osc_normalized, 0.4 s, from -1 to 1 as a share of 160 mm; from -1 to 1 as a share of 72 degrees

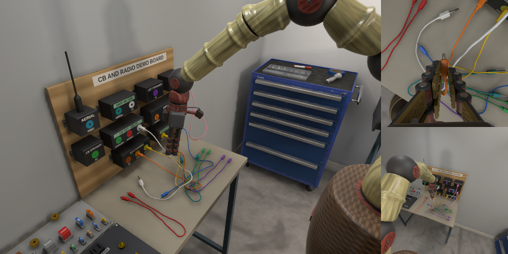R 703 190 179, 10 10 -99, 70 -71 0, 10. Camera 158 736 743, 55 -66 -52, -77 -64 1

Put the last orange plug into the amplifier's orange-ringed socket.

[0.379, -0.474, 0.217, 0.022, -0.039, -0.386, 0.99]
